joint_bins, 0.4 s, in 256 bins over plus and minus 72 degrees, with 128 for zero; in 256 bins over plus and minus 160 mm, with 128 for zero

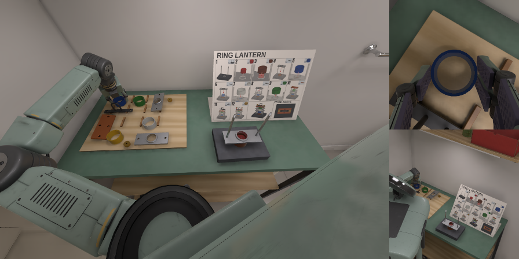R joints -51 95 83 89 105 78 -46, 892 75 43, 46 6 -88, 12 -99 0, 57. Torso joints 618. Base. Head -27 52. Camera 223 -34 481, 55 -28 -79, -45 -89 0

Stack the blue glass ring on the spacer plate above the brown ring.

128 130 126 128 126 130 127 104 128 128 128 128 128 128
